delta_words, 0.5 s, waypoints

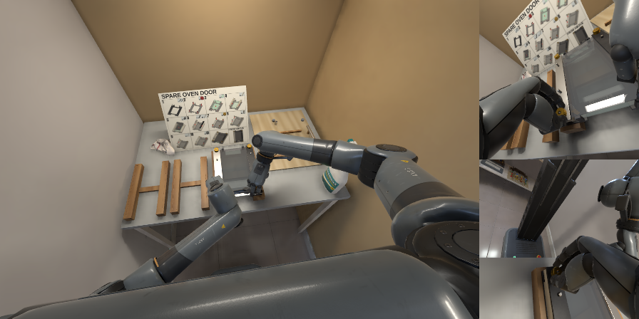R 81 709 348, 0 100 0, -50 0 -87, 13, tips 17 31 124, 25 62 125, 6 60 124, -13 40 64. L -82 709 324, 0 100 0, 42 0 -91, 13, tips 17 -32 123, 25 -62 124, 6 -61 124, -13 -40 62. Base. Camera 760, 0 82 57, 100 0 0

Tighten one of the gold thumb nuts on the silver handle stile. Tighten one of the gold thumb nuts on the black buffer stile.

R right 1 down 1 near 1 cw 51 close 13t503520493i499488496m500491496r500500495 L left 1 cw 52 close 13t502482494i499510497m500509497r500499496 B500500500
